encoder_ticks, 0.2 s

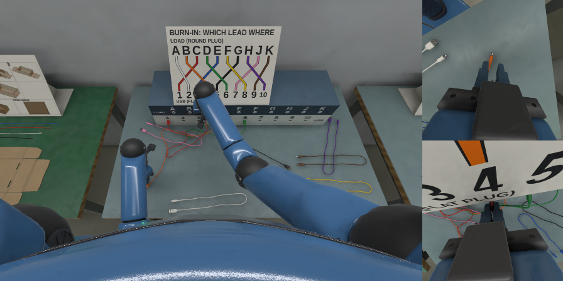R joints -27 31 69 -6 -88 26, 609 24 126, 22 0 -98, 0 -100 0, 8. L joints 7 -10 112 -9 -111 135, 328 281 69, -18 13 -98, 57 82 0, 21. Torso joints 756. Base. Head 0 62. Camera 94 0 863, 47 0 -88, 0 -100 0
1746,2397,2833,1985,1045,2345,8,2131,1931,3327,1942,783,3587,21,756,0,0,2048,2049,2753

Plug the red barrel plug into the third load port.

1750,2405,2819,1986,1051,2343,0,2131,1931,3328,1942,783,3587,21,756,0,0,2048,2047,2753
